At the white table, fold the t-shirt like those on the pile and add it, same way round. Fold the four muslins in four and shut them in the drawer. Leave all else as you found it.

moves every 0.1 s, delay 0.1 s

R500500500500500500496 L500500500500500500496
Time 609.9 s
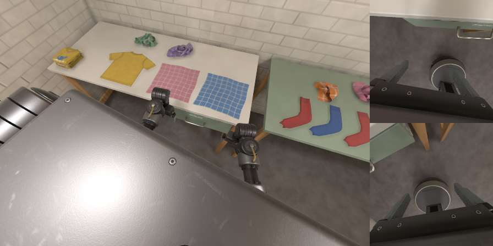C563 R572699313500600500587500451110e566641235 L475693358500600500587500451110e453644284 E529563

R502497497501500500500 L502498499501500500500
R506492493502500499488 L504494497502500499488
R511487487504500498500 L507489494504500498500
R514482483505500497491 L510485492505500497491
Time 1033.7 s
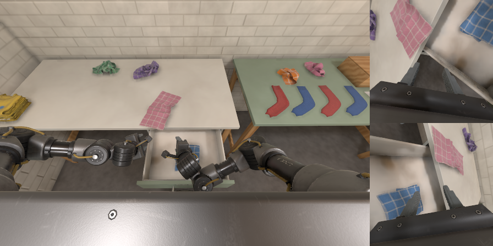C557 R494671328474564572505426567058e571625299 L447669332502578562530559425058e375596293 E500557

L474486515504498502500e483494481
L485491509503499501500e491496490
Le497499496
hold
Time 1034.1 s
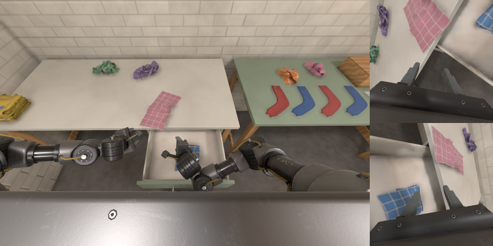C557 R494671328474564573505426567058e571625299 L437664337499575566531563429058e368594284 E500557

hold
hold
L503502501500501500500
L507505502500503499500e503508496
L512508504501505498500e504515491
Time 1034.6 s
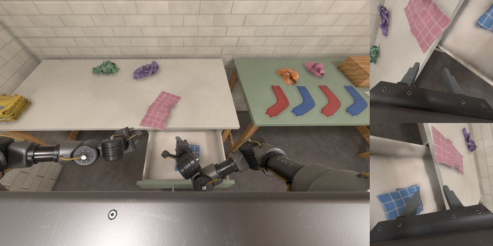C557 R494671328474564573505426567058e571625299 L438664338500575566530563429058e368596283 E500557

L516510506503507497500e506521487
L516512509505508498500e508526483
L513512511508509499500e509529477
L506511511510508501500e510530472
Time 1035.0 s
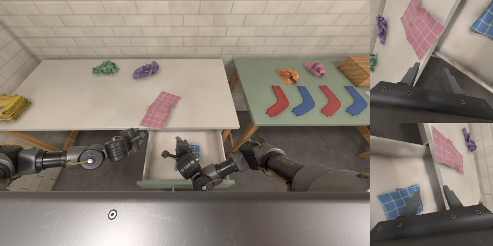C557 R494671328474564573505426567058e571625299 L443668340508573568526565428058e371603279 E500557

L496510511513506504500e511530469
L486509509514503507500e511529466
L478508505514501510500e511526465
L472507501513499512500e510522466
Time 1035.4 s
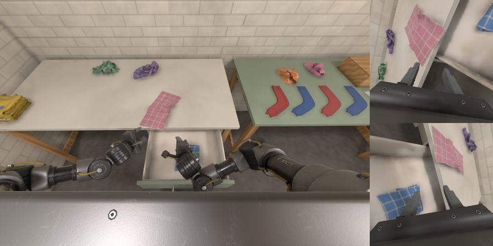C557 R494671328474564572505426567058e571625299 L442673345510560580515578440058e376617264 E500557

L470506497511498513500e509518470
L473505495509497512500e508514475
L480503495506497509500e506509483
L489501497503498505500e504505491
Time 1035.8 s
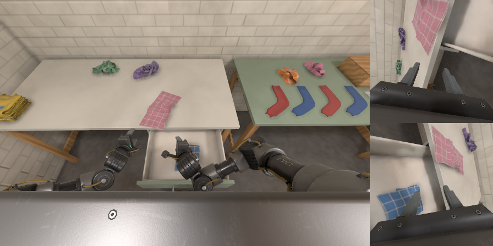C557 R494671328474564573505426567058e571625299 L430676343499549587502587452058e379622254 E500557

hold
hold
hold
R495500501
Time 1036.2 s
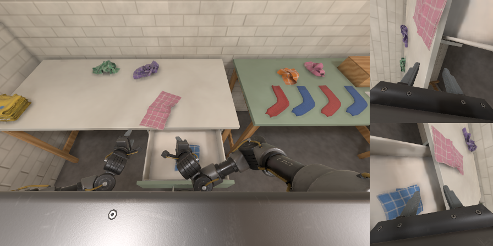C557 R494671328474564572505426567058e571625299 L428676343496547588500588453058e379623252 E500557

R490501503500500499497
R485502506501501498500
R482502508
R479503510501500498500
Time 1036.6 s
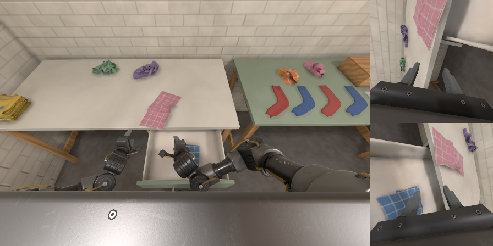C557 R489671330476564573504425566055e567626298 L428676343496547588500588453058e379623253 E500557

R479505512501500498500
R480505512501501498500
R482506513501501498497
R482506514501500498500
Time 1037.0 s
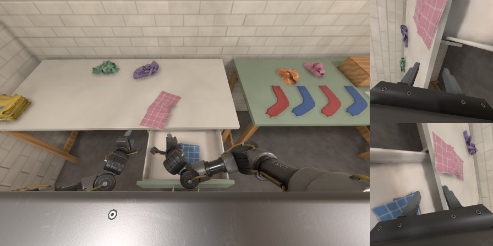C557 R482673334478563574502424565055e562628295 L428676343496547588500588453058e379623253 E500557

R484507514501500498500
R485508514501500498500
R487510515
R487512516
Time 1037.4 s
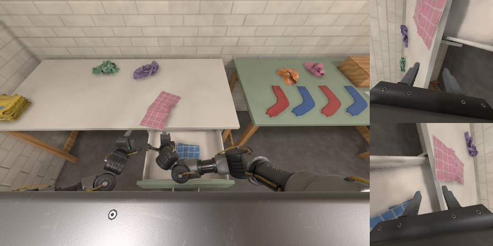C557 R475676341481563575500423564052e556630291 L428676343496547588500588453058e379623253 E500557

R489513518500500500497
R491513519500500500497
R492511520500500500497
R494508521
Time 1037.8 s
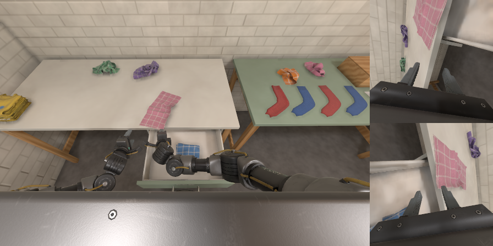C557 R470682348481563575500423564049e550631288 L428676343496547588500588453058e379623253 E500557

R495505521
R497502521
R497500520
R499500517
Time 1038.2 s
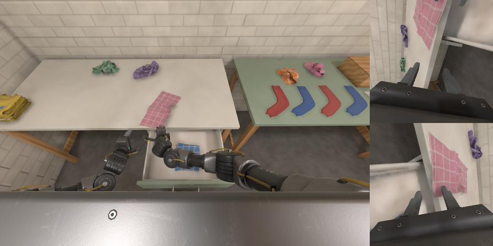C557 R468684358481563576500423564049e545628289 L428676343496547588500588453058e379623253 E500557

R500500513
hold
R501500502
hold
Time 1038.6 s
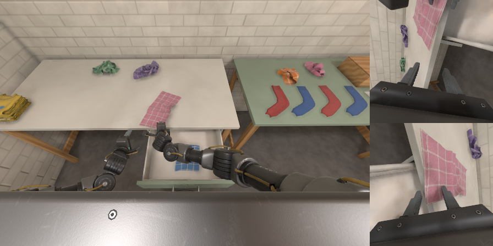C557 R468684362481563575500423564049e544627290 L428676343496547588500588453058e379623253 E500557

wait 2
R501499500499500500497
R502499500
R502498499
R501497498500500501484
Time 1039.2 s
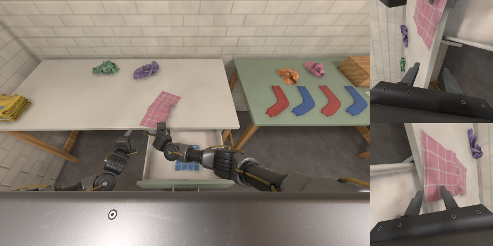C557 R468684362481564575500424565046e545628290 L428676343496547588500588453058e379623253 E500557

R500496497
R500496497500500500490
R500497497
R500497498500500500493
